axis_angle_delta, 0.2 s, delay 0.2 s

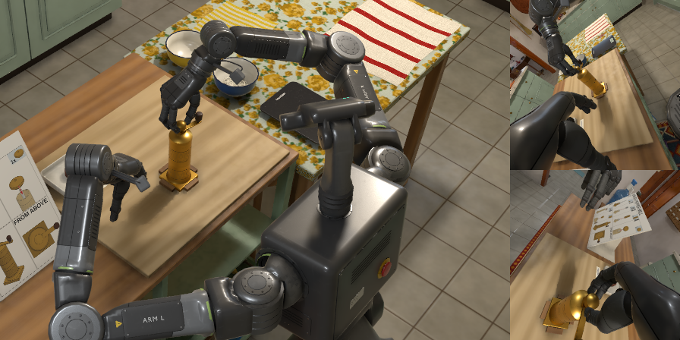R 509 -104 200, 0 -2 -100, 24 97 -2, 19, tips 14 30 124, 24 64 125, 6 64 125, -10 41 62, -21 40 56. L 419 169 233, -1 -1 -100, -25 97 0, 94, tips 15 7 125, 24 -101 125, 6 -102 126, -10 -40 66, -21 -39 59. Base. Camera -418 1008 1571, 37 -58 -72, -78 -61 9

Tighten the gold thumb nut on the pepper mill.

right position: -0.1 0.2 0.1; rotation: 0.02 -0.01 -1.00 43.6; gripper: 0.4; thumb: 0.2 1.2 -0.3; index: -0.1 -0.6 -0.1; middle: -0.1 -0.7 -0.2; ring: 0.0 0.0 -0.4; little: 0.0 0.0 -0.2
left position: 0.0 0.1 0.0; gripper: 9.4; thumb: 0.0 0.0 0.0; index: 0.0 0.0 0.1; middle: 0.0 0.0 0.0; ring: 0.0 0.0 0.0; little: 0.0 0.0 -0.1
base: 0.0 0.0 0.0
